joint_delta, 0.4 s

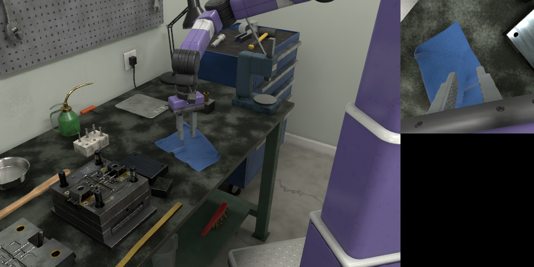R joints -49 72 -106 99 -111 78 -42, 247 480 102, 1 0 -100, -26 97 0, 34. Torso joints 607. Camera -808 672 734, 84 -19 -51, -22 -98 1

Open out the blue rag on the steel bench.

R492483494455498481484473
